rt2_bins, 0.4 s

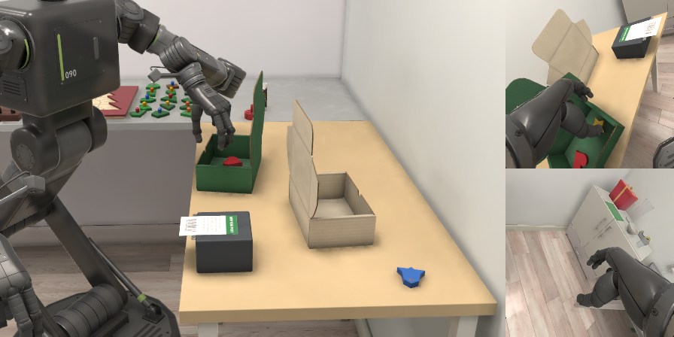R 495 -595 900, 2 0 -100, 94 -33 2, 65, tips 15 7 124, 24 87 126, 7 87 125, -10 40 66, -21 39 60. L 387 87 938, 3 0 -100, -99 13 -3, 60, tips 15 -9 125, 24 -84 126, 6 -84 126, -10 -40 64, -22 -40 56. Base. Camera 1129 -1039 1455, -44 80 -40, 87 49 1

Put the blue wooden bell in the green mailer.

0 142 104 112 127 127 102 82 128 128 128 128 128 128 128 128 128 128 128 128 128 128 128 128 129 128 128 128 128 96 128 128 128 128 128 128 128 128 128 128 128 129 128 128 130 128 128 128
